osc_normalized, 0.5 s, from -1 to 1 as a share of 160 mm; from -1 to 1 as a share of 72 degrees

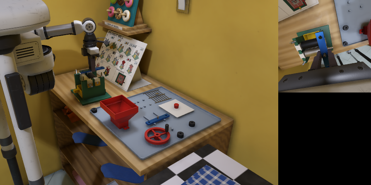R 607 211 184, -1 0 -100, -20 -98 0, 21. Base. Camera -77 -887 693, 61 65 -46, 73 -68 1

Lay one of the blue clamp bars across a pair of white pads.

[-0.001, 0.010, -0.031, 0.000, 0.000, 0.000, 1.00, 0.000, 0.000, 0.000]
